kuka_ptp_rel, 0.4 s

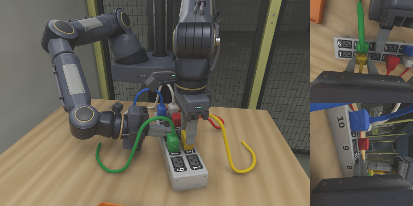R joints 19 85 33 54 19 67 -28, 577 23 56, -17 95 -26, -5 25 97, 0. L joints -26 70 -29 54 9 64 109, 621 64 81, 0 0 -100, -99 -17 0, 33. Torso joints 579. Camera 1026 -1 380, -89 -3 -46, -2 100 -2

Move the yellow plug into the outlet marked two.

R: PTP_REL {A1 -0.02, A2 -0.20, A3 0.03, A4 0.13, A5 0.04, A6 0.00, A7 0.14}
L: PTP_REL {A1 0.45, A2 1.13, A3 0.18, A4 -0.01, A5 0.15, A6 -1.17, A7 -0.06}
L: GRIP(0.1)
